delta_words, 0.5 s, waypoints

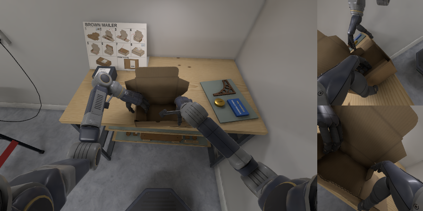R 98 560 394, -1 99 15, -4 -15 99, 96, tips 15 -15 121, 21 107 124, 4 109 125, -12 110 120, -28 105 102. L -104 583 417, 14 99 0, -99 14 4, 54, tips 15 -13 124, 21 -82 125, 4 -82 125, -12 -81 122, -28 -83 110. Base. Head 0 52. Camera 1473, 0 79 61, 100 0 0

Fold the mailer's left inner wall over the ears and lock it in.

R down 9 near 1 tipnear 4t500500500i500504498m500500500r500500501l500502499 L left 16 down 8 away 1 tipaway 1 cw 3 tipleft 7 close 1t500501500i501502500m500501500r500500500l500500500 B500500500
